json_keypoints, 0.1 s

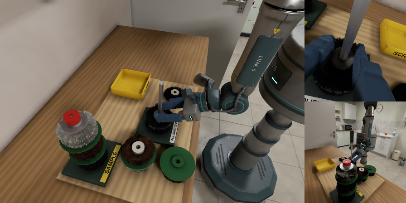R 618 210 955, 87 -13 -47, -14 -99 2, 34. Camera 604 626 1443, 7 -67 -74, -99 -11 1
{"arm": {"points": [513.1, 226.4, 1011.5, 621.5, 237.1, 954.4, 613.9, 183.7, 955.6]}}

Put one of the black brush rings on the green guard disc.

{"arm": {"points": [513.7, 226.3, 1010.6, 621.6, 234.2, 953.3, 614.8, 186.4, 954.3]}}
